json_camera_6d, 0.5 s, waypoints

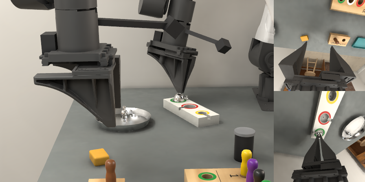R 100 -8 983, -20 96 19, -59 4 -81, 6. L -33 26 624, 3 96 29, -5 29 -96, 75. Camera 308, -1 -96 -27
{"right": {"position": [0.100, -0.008, 0.983], "rotation": [0.782, 0.270, -0.562, -0.592, 0.038, -0.805], "gripper": 0.006}, "left": {"position": [-0.033, 0.026, 0.624], "rotation": [0.998, -0.015, -0.058, -0.051, 0.290, -0.956], "gripper": 0.075}}

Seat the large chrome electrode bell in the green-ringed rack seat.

{"right": {"position": [0.100, -0.005, 0.984], "rotation": [0.784, 0.251, -0.568, -0.600, 0.070, -0.797], "gripper": 0.000}, "left": {"position": [-0.033, 0.027, 0.624], "rotation": [0.998, -0.013, -0.059, -0.052, 0.291, -0.955], "gripper": 0.075}}
